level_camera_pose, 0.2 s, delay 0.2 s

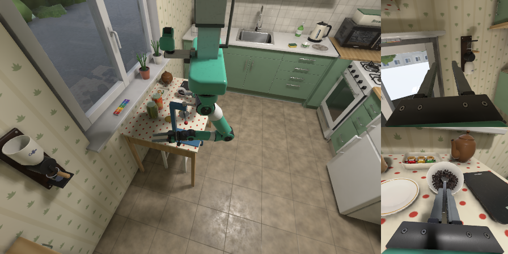R -48 1126 1482, -76 38 52, 57 0 82, 8. L -242 888 695, -99 10 -2, 2 0 -100, 38. Base. Camera 1174, 0 75 67, 100 0 0
R488781621424538552557500582008 L439722424401510498502500400038 B500500500

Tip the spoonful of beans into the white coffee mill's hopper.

R487780621423537553557500582000
